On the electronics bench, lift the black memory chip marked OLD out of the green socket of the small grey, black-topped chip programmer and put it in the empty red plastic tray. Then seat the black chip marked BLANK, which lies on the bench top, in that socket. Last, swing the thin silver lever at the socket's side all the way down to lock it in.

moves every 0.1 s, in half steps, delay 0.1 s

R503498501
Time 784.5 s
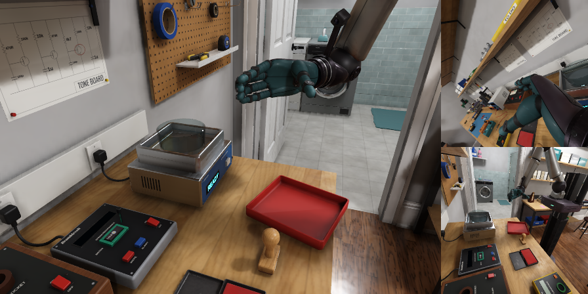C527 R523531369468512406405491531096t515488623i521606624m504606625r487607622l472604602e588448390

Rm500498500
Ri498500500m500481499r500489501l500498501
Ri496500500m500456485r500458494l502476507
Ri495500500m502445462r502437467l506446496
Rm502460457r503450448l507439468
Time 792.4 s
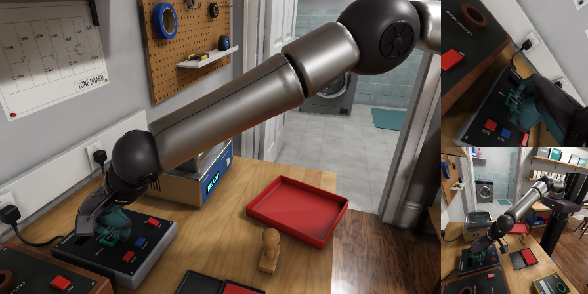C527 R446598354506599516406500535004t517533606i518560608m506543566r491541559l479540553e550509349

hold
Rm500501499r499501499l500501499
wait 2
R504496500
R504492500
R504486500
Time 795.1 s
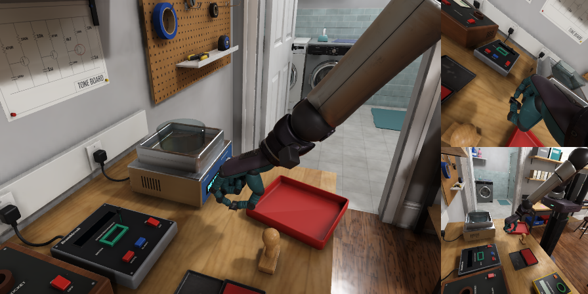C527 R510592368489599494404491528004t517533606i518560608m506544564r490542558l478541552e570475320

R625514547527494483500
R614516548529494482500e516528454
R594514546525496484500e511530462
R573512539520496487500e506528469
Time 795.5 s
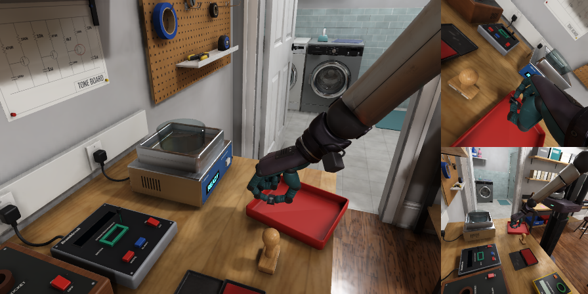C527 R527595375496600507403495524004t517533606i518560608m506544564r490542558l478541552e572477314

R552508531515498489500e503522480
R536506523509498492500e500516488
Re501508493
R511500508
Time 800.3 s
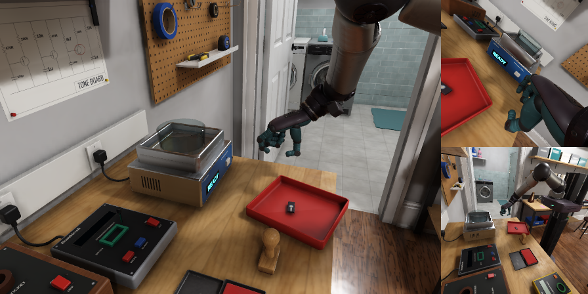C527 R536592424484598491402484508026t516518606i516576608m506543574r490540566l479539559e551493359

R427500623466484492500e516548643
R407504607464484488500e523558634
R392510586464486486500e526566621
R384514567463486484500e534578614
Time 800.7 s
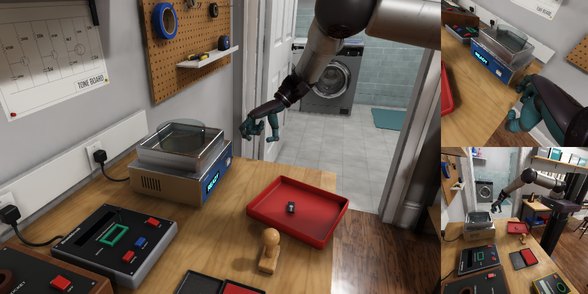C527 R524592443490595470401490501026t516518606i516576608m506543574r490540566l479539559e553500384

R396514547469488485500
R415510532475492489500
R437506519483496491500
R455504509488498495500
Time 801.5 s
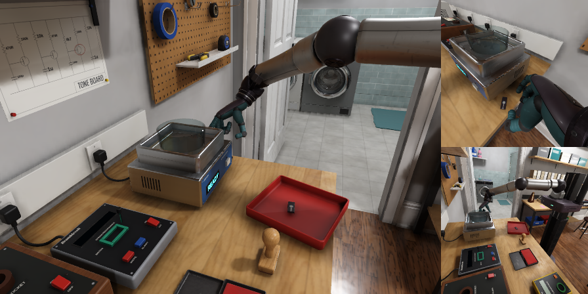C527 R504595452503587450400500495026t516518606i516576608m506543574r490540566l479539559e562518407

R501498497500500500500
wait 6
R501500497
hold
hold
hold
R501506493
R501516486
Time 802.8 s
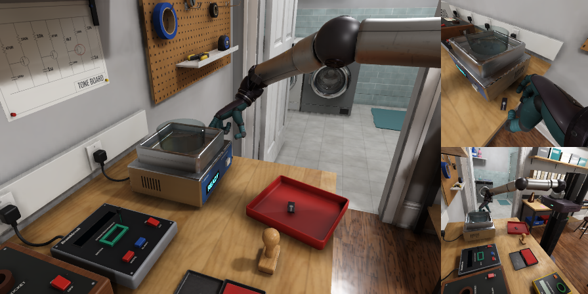C527 R503595451503586450400500495026t516518606i516576608m506543574r490540566l479539559e562518407

R500528475500498500500
R498538469
R498542467
R497544470
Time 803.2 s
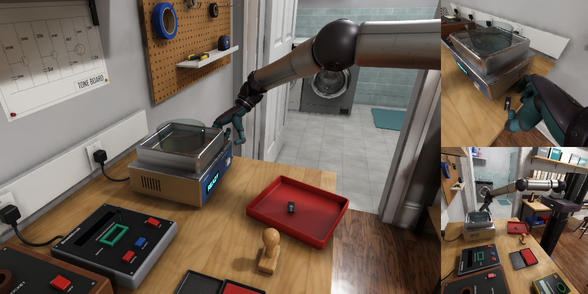C527 R503600448503586450400500494026t516518606i516576608m506543574r490540566l479539559e561519405

R498536476
R500528484
R501518490
R502510495
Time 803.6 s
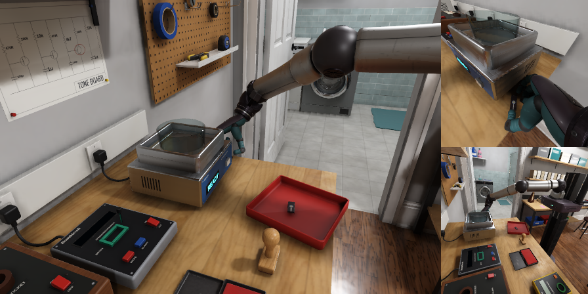C527 R502606444503586450400500494026t516518606i516576608m506543574r490540566l479539559e560522403

hold
R501502497
hold
hold
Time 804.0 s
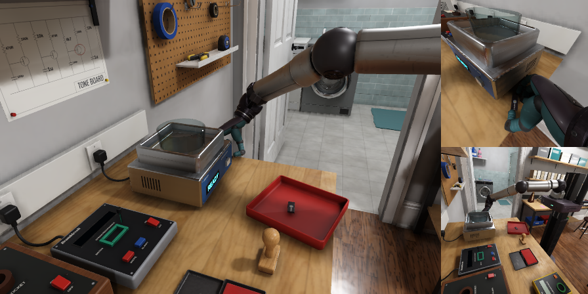C527 R502607443503586450400500494026t516518606i516576608m506543574r490540566l479539559e560523403

R502498499
hold
Rt501504500i501495500
hold
Ri501495500
Rt500502500i500495500
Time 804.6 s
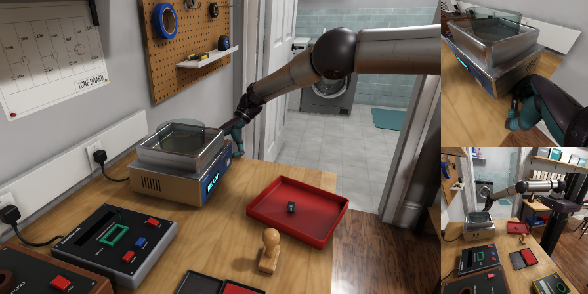C527 R502607443503586450400500494021t517521606i517571608m506543574r490540566l479539559e560523403

Rt500502500i500495500
Rt499498500i500499500
Rt499501499i500497498m500500498r500500498l500500499
Rt500502499m500500497r500500497l500500497
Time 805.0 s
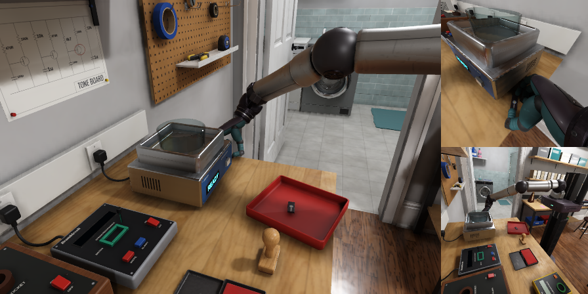C527 R502607443503586450400500494020t517521607i517569608m506543574r490540566l479539559e560523403

Rt500504499i500496499m500500497
Ri501496499m500500497r500500497l501500498
Rt500502499i501496499m500500497r500500497l501501498
Ri500497499m500500497l500501498
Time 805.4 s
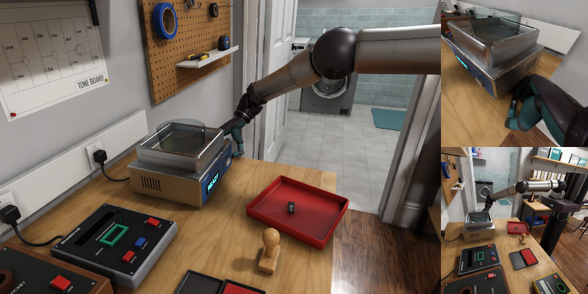C527 R502607443503586450400500494019t517522607i517569608m506543570r490540562l479540556e560523403

Rt499501499r500501498
hold
hold
R502494499
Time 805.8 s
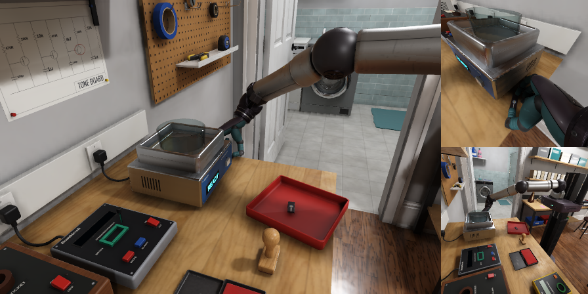C527 R502607443503586450400500494019t517522607i517569608m506543568r490541560l478541555e560523403

R504490500
R506482499
R511476499501500502500
R522476494502502503500
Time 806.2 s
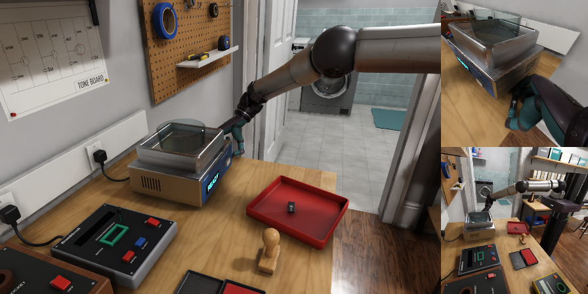C527 R503606444503586450400500494019t517522607i517569608m506543568r490541560l478541555e560522403

R540478489502508503500
R571476479502516508500
R598470470502526512500e476426445
R615464456503530517500e477420435
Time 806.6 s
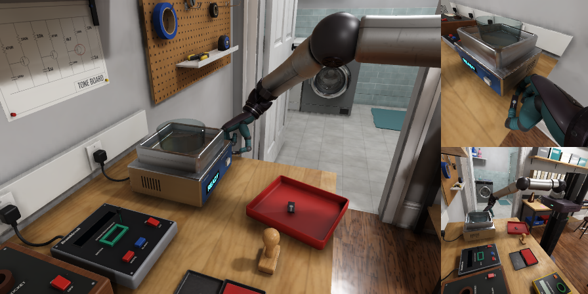C527 R509602442498587451400497500019t517522607i517569608m506543568r490541560l478541555e557516398

R618460441503534517500
R598464417502534515500
R570468396500534512500t500502499i501496499
R528476379497534511500m500501499e488434406
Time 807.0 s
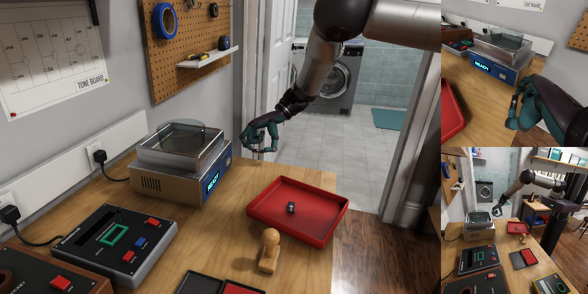C527 R526596432480587455403487518019t517522607i517569608m506543568r490541560l478541555e554503388

R494484370496534509500t500503499i501495499r500501499l500500499e490442393
R470490370495534507500m500501498r500501498l500500498e496446390
R457494370496534505500t499502499e503448386
R454494372494534501500t499501499i500497499l501500500e511446384
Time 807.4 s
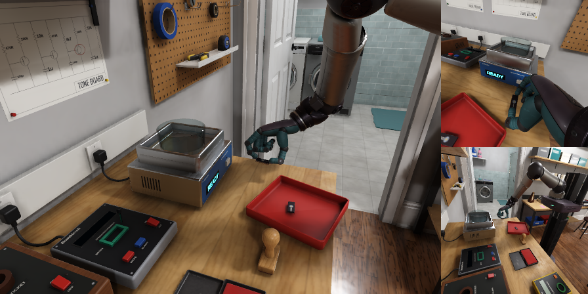C527 R523593410466584459410483539019t517522607i517569608m506545566r490542558l478541553e552490368

R452496373493534499500m500499501r500500501e518446380
R451494372494536497500l500500501e528446379
R449494373493536495500m500500502l500500501e535448379
R447496374492536491500e544450382
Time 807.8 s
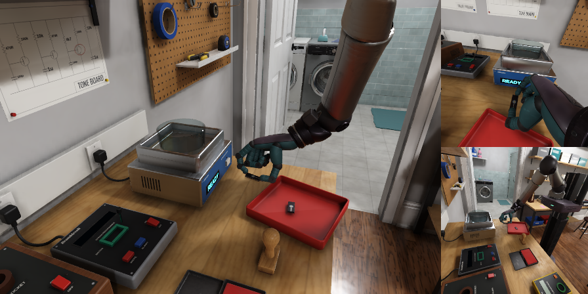C527 R515593389459583463419485557019t517522607i517569608m506544567r490542559l478541554e556482349

R443502378491534489500e547460387
R432516391490534487500
R420532407492536486500
R419542433492532486500
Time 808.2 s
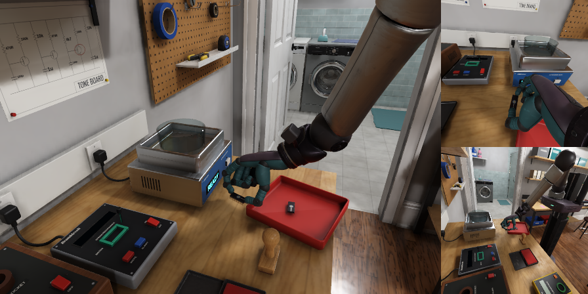C527 R504595371458585467431493572019t517522607i517569608m506544568r490542559l479541554e562477332

R426546459495528487500
R444540481497520490500
R458532494499514494500i501496498
R474526499498508497500m500500499
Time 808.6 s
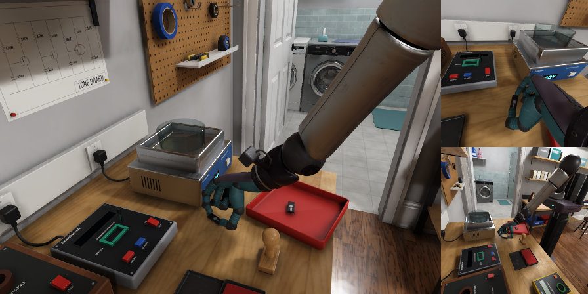C527 R493602366459586470441499580019t517522607i517569608m506544568r490542559l479541554e562483327

R487524501
R497520502m500499500r500500501
R501516502
R503510501
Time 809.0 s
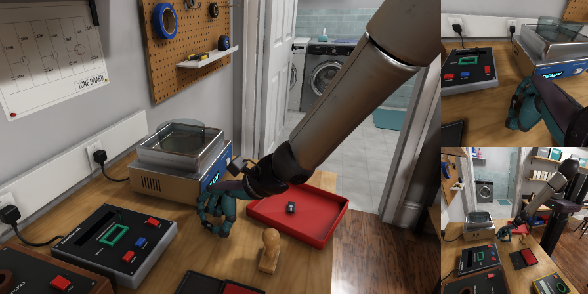C527 R491605366459586471442500581019t517522607i517569608m506544567r490542560l479541554e561486327

R504506503
R503502501
hold
hold
hold
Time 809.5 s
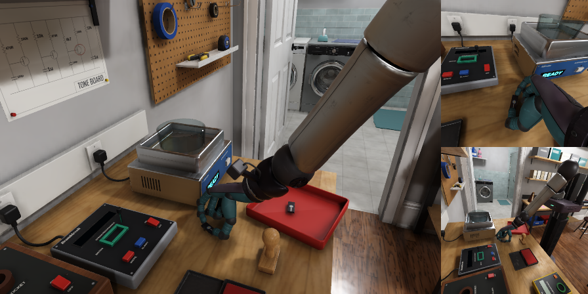C527 R491607366459586471442500581019t517522607i517569608m506543568r490542560l479541554e560488327

hold
R502498503
hold
hold
R504498503
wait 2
Rt500501499i500498499
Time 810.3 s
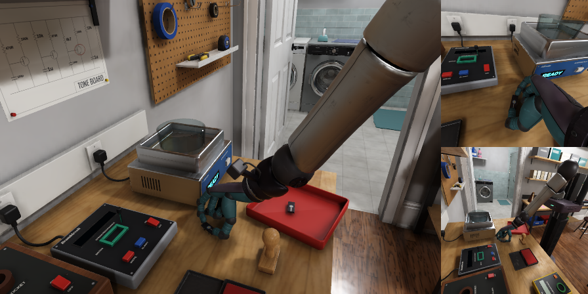C527 R491607366459586471442500581019t517522607i517569608m506543568r490542560l479541554e560487327

Rt500500499i500499500
Rt500498500i500502500
Rt499496500i500504500
Rt499495501i499507500m500500501r500500501l500500501
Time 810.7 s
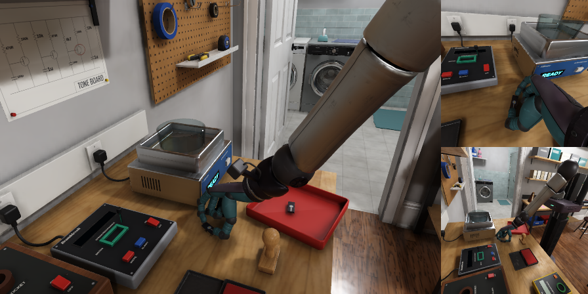C527 R491607366459586471442500581021t517521607i517570608m506543568r490542560l479541554e560487327

Rt499498500m500500504r500500502l500499502
Rm500500505l500499504
Rm500500504r500500502l501499503
Rm500500503r499500502l501499502
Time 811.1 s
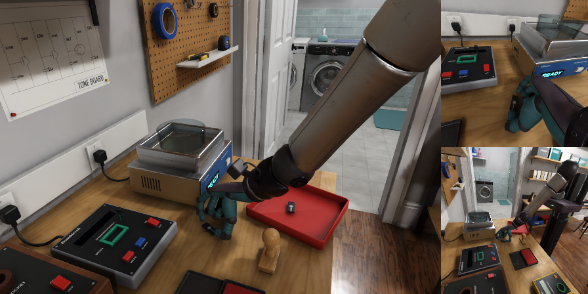C527 R491607366459586471442500581027t516518607i516576608m506543573r490542563l479539558e560487327

Rl500500502
Rr500500502
Rl500500501
Rr500499501
Rr500499501
Rt501503500i500497500r500499501
R501492502i501497499m500500499r500499500l500500499
R501486502m500501500l501500500
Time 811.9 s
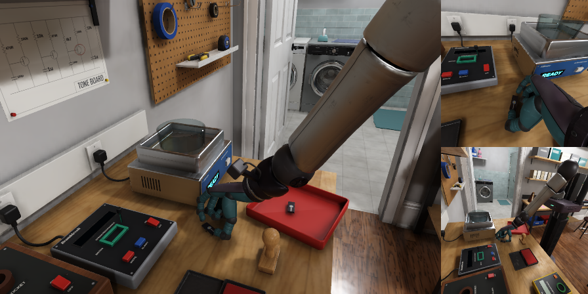C527 R491607366459586471442500581024t516519607i516574608m506543574r490540566l479539560e560487327

R503478501503496501500t500501499i500498499m500500499
R503474501503490501500i499500501m500500501r500500501
R502476499507478501500i500498500m500499500r500501500e499482519
R502480499510466501500i500500501m500500501r500500501e495482528
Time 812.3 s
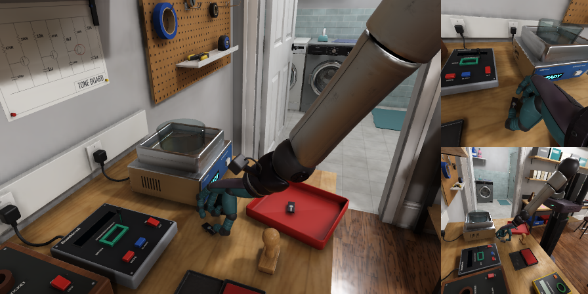C527 R491603366460587470438499579022t516521606i517572608m506543574r490540566l479539560e561484329

R502486499514458501500t500500501e493488529
R503488498516456500500i500501500e492494527
R503488498518456499500
R505488497519456501500
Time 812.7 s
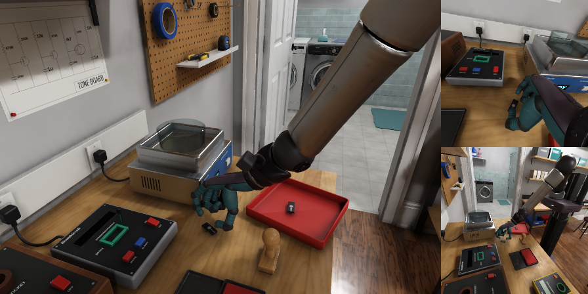C527 R491601366467589469424493564022t516521607i517572608m506544574r490540567l479539560e560483332

R504490495521456500500
R504490495522456502500
R503490494522458502500
R503490494523458501500
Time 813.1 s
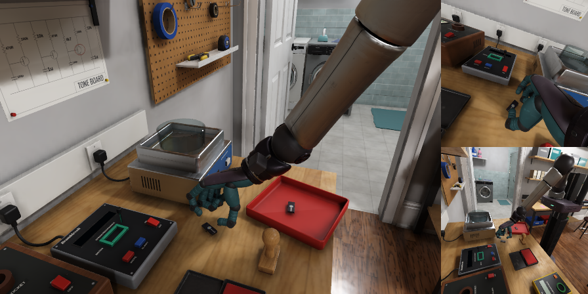C527 R492600365474593473409486540022t516521607i517573608m506544575r490540567l479539560e559482335

R505492493523458501500e501504493
R505492493525458500500e501504490
R505492493524460498500e503504489
R505492493524460498500
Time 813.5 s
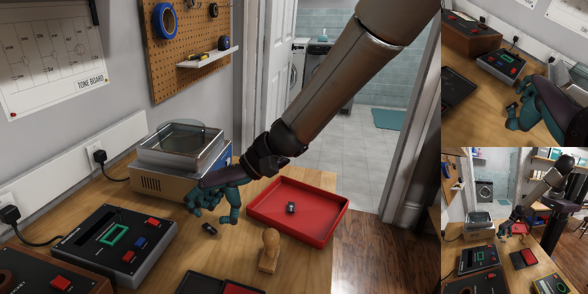C527 R493599364480596481403483516022t516521607i517573608m506544575r490540567l479539560e560482333

R506490494526460497500
R506490494526458497500
R505490497526458497500
R505490497523458496500
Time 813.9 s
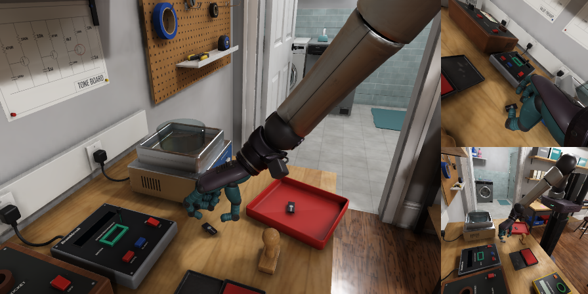C527 R493598363485598491402484491022t516521607i517573608m506544575r490540567l479539560e560482332

R504490500523458496500
R505490502522458494500e501500497
R506492506522458494500e498506497
R506494506520458495500
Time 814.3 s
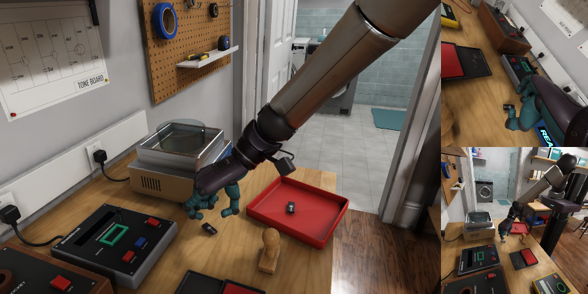C527 R494597364488599500406489469022t516521607i517573608m506544575r490540567l479539560e561481332

R504494507519456496500
R505494509518456495500
R505494509516460496500
R504494507512466498500
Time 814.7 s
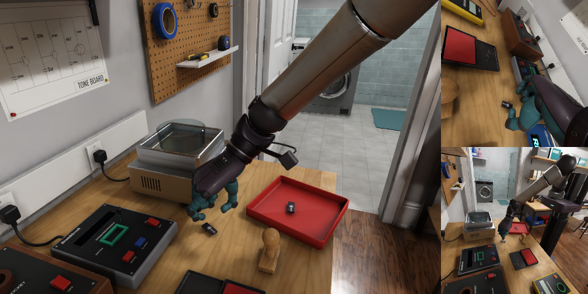C527 R494596365490599508416496446022t516521607i517573608m506544575r490540567l479539560e560482332

R505496504508474498500
R503496505506482499500
R505496504504488500500
R502498503
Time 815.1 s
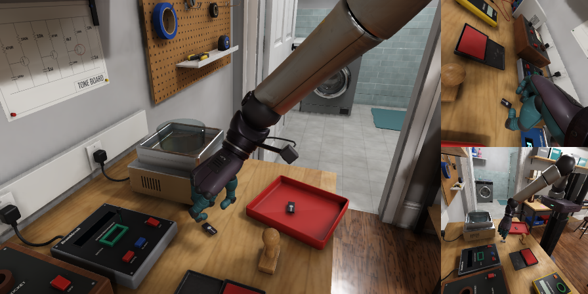C527 R494596366490599512424500435022t516521607i517573608m506544575r490540567l479539560e560483333

hold
hold
R503498501
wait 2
R502506499t501505500i500495500
R499516498
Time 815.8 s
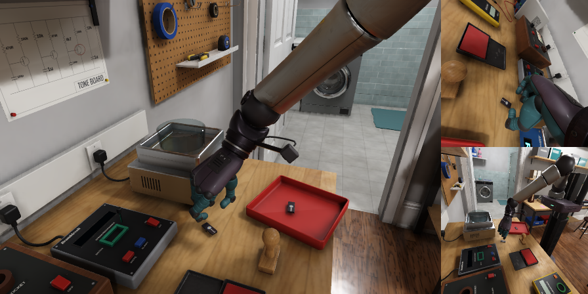C527 R494595366489599512426500433022t516521607i517572608m506544575r490540567l479539560e559483333

R497530499
R497538499501502502500t500499499r500500499
R497544499t500501499i500497499m500500498r500500498l500500498
R497544499t500498500i500499500m500500499r500500499l499500500e487540498
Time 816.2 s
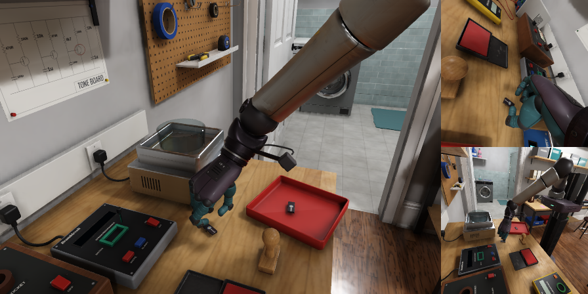C527 R494600366489599512425500434016t517525606i517568608m506544574r490540566l479539560e558486334

R499536498t500502499i500497499m500500498r500500499l500500499
R499526498t500501500i500499500m500500501r500500501l500500501
R500514500t500503499i500497499m500500499r500501499l501500499
R500508500t500500501i500502501m500500501r500500501l500500501
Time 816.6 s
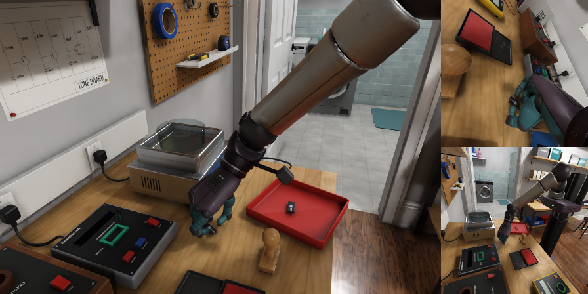C527 R493606365489599513425500434013t517527606i518565607m506543573r490540565l479539559e557491334

R501504502m500500501
R503502501
hold
hold
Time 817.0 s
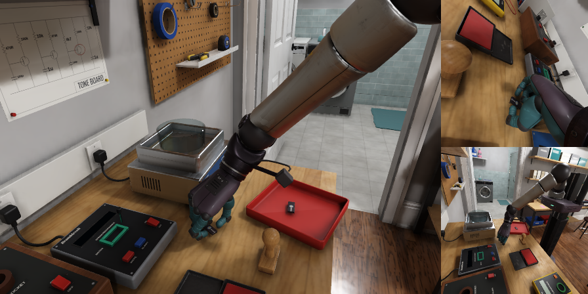C527 R493607365489599513425500434014t517527607i518567608m506543574r490540566l478539560e556492334

Rt500505500i500495500
hold
Ri501495500
Ri501495500
Rt501501500i501495500
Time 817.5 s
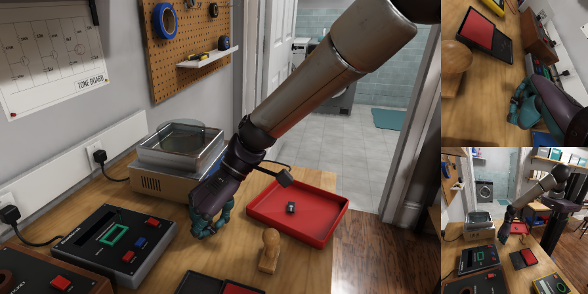C527 R493607365489599513425500434006t517532607i518561608m506543574r490540566l478539560e556492334

Rt500502500i500495500
Rt501501500i500499500
R504500503t500501498i500498498m500500499r500500499l501500499
Rt501503498i501496497m500500497r500500497l501500497
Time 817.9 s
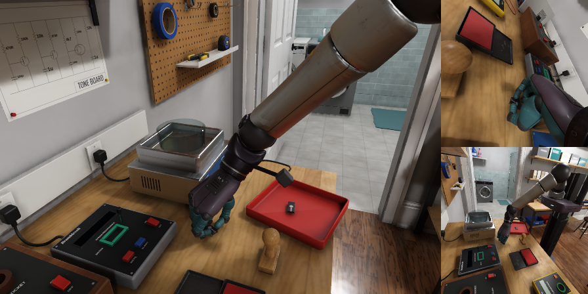C527 R493607365489599513425500434004t517532607i518559609m506543574r490540566l478539560e556492334

hold
Rt500504499i501495498m500500497r500500497l501500497
Rm500500497r500500497l500500497
Rm500500497r500500497
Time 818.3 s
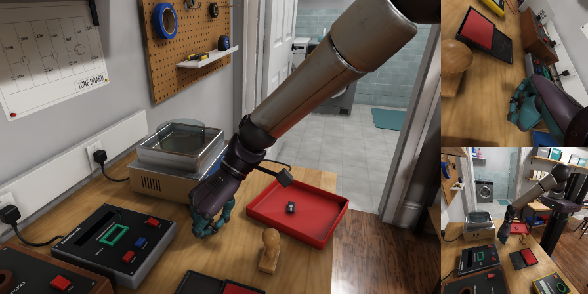C527 R493607365489599513425500434004t518532606i518559608m506544570r490540563l479539556e556492334

Rm500500497r500500497l500501498
hold
Rt500503498m500500497r500501498l500501498
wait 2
R503496501m500501499r499501499l500501499
